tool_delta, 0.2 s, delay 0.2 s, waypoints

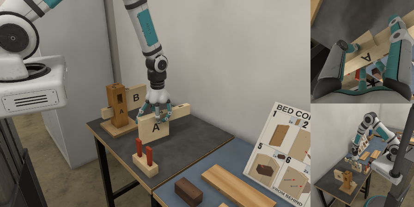R -3 489 845, 0 100 0, 51 0 -86, 31, tips 0 -23 146, 90 -29 144, 12 20 145, -12 21 145, -91 -30 144. Base. Camera 1434, -2 44 90, 100 4 0

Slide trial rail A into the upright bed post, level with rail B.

R489495492501500467485t500529481i500500500m496477488r505475487l502501501 B500499500
